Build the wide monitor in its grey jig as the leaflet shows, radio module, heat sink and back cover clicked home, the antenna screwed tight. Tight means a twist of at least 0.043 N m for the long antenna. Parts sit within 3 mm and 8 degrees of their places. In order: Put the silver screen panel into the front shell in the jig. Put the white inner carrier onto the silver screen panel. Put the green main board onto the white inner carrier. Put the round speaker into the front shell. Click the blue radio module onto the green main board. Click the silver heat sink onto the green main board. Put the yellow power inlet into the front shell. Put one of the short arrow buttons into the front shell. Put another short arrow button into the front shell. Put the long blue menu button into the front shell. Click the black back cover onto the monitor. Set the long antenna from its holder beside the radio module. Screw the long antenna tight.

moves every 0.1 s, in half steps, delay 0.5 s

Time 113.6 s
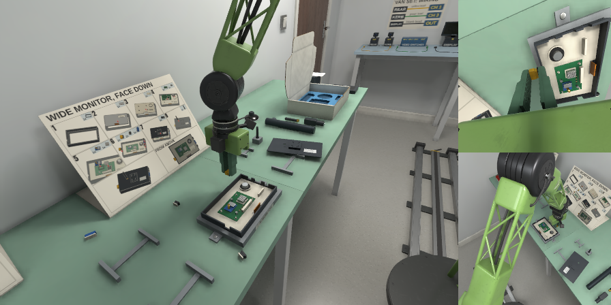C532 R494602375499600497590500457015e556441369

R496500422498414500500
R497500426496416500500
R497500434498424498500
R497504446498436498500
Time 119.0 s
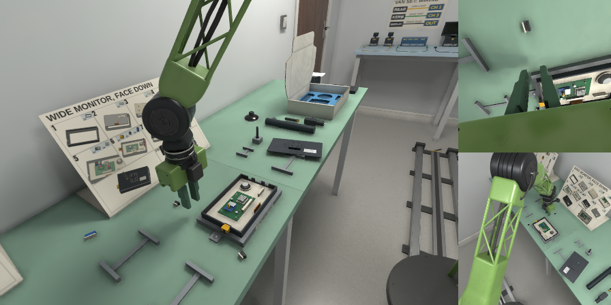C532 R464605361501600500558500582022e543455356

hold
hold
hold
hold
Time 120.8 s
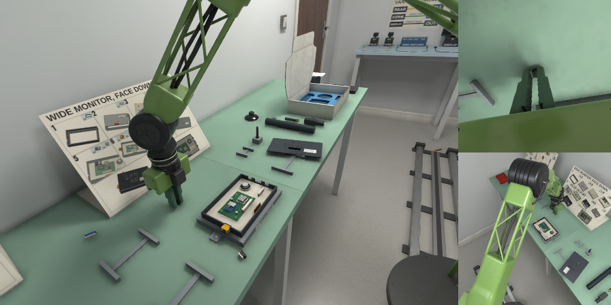C532 R457615367500600500556500583011e535466360

R500492502
R504480502
R515460505
R531446509
R560454518498500496500
R589472527
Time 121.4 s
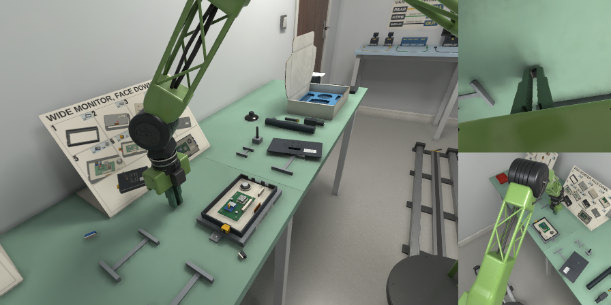C532 R457615367500600500556500583010e535466361

R610488535495502494500
R624494538495502494500
R627500540497502494500
R624500538497502494500
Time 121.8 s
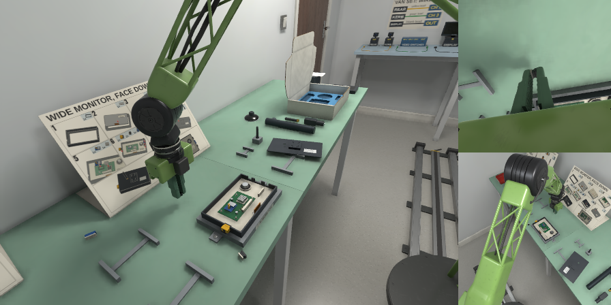C532 R464605369500600500556500583010e542457362

R608500532497502492500
R587500526
R556504517
R529506511500500498500
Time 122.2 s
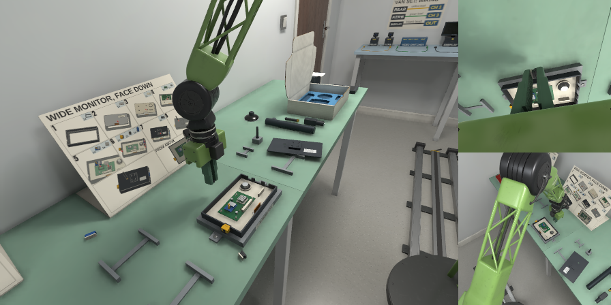C532 R489604377503600497557501582010e552445369

R510510503
R502510500
R500506500
hold
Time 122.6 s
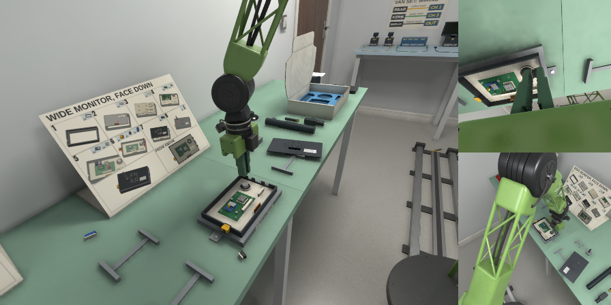C532 R508604382506600496558500581010e558439374

hold
hold
hold
hold
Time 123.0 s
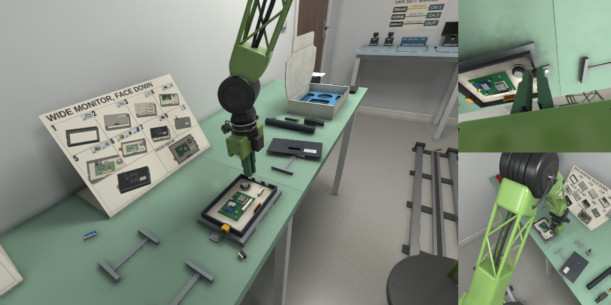C532 R509606383507600496558500581010e557440375

hold
R500504500
R498506498
R498508498
R500506500
hold
R502504504
hold
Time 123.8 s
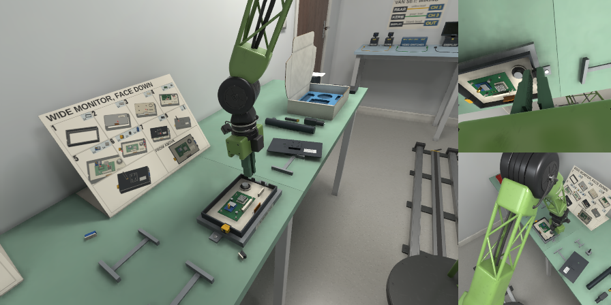C532 R509606383507600496558500581010e557441375

R502504504
R498502502
R496502502
R496504500500500502500
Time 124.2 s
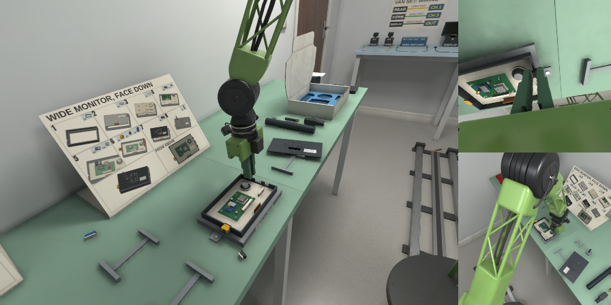C532 R509607383507600496558500582010e556441375

R498506500503500506500
R498508500505500508500
R498508500507500509500
R498508500505500508500
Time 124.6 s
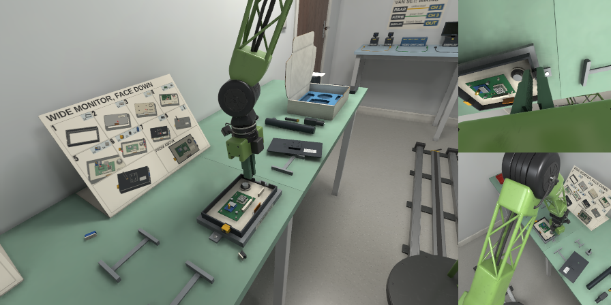C532 R509607383507600495558500582010e556441375

R498506500505500506500
R500504500502500502500
hold
hold
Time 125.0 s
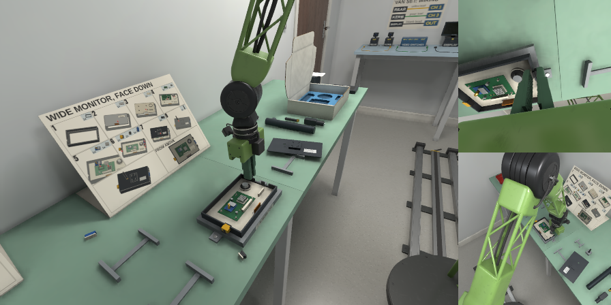C532 R509609383502600498558500581010e556441374

hold
R500500500500500500510
R500500500500500500505
hold
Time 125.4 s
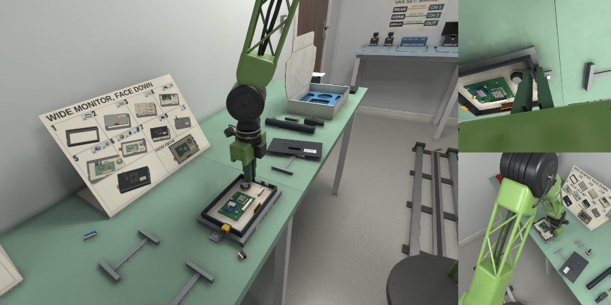C532 R509610383500600500558500582010e556441374

hold
hold
hold
hold
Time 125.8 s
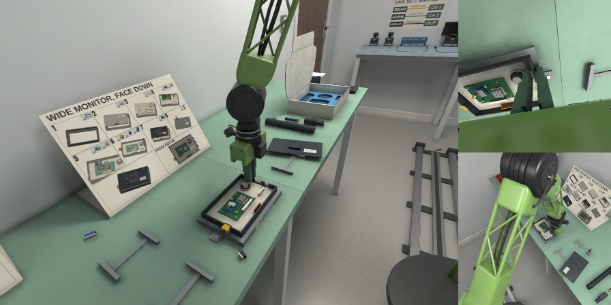C532 R509610383500600500558500582020e556441374

hold
R500490500
R500478496500500500506
R498468480500504500500
R496466458500508500500
R491476427500514500500
R486490399500518500500
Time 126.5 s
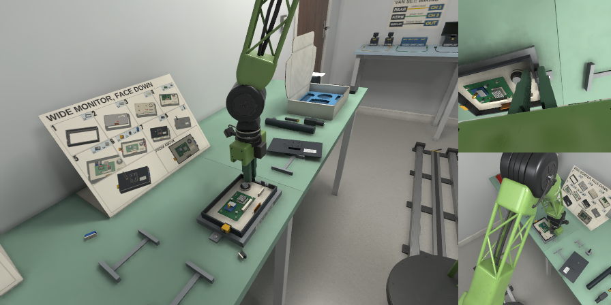C532 R509609383500600500558500582015e557441373

R484500377500522500500
R485500367500522500500
R484500363500522500500
R483500367500524500500
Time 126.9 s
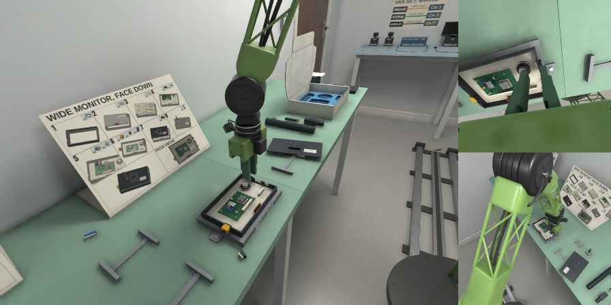C532 R508603377500600500561500579021e560436367

R484502381498522500500
R486506401498518500500
R491516435498512500500
R496524462500508500500
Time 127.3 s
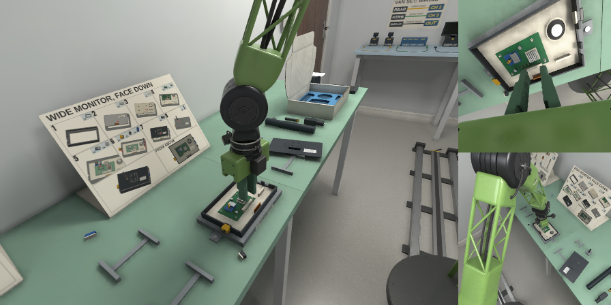C532 R505603350500600500573500569021e558437347

R498522484
R499514494
R500508500
hold
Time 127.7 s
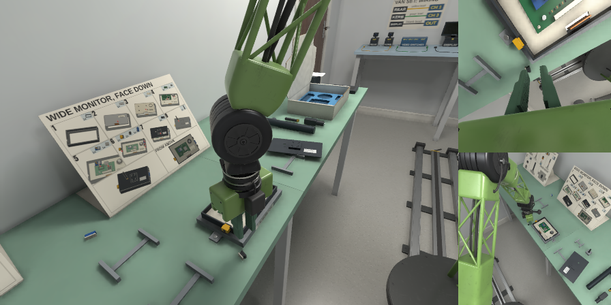C532 R502603327500600500582500557021e556439333

hold
hold
hold
R497506506498498500500
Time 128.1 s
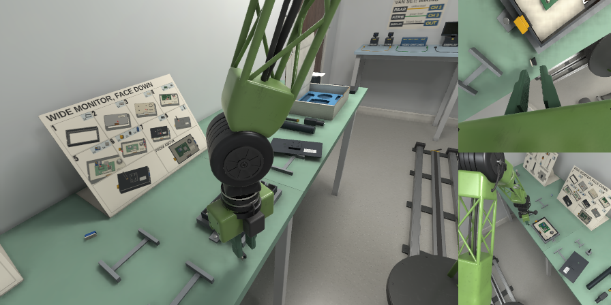C532 R501608324500600500584500555021e554442331

R493512513498496500500
R493526511500496500500
R496534504
R500530500
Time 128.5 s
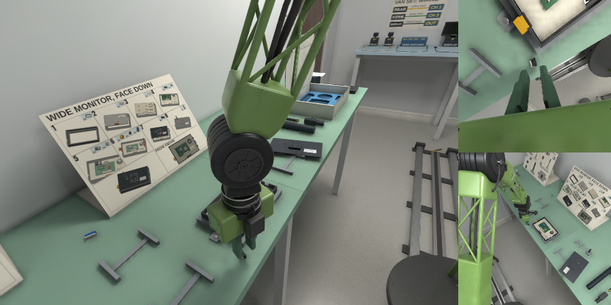C532 R501608324500600500584500555021e554442331

R500518500500500500485
R500508500
hold
hold
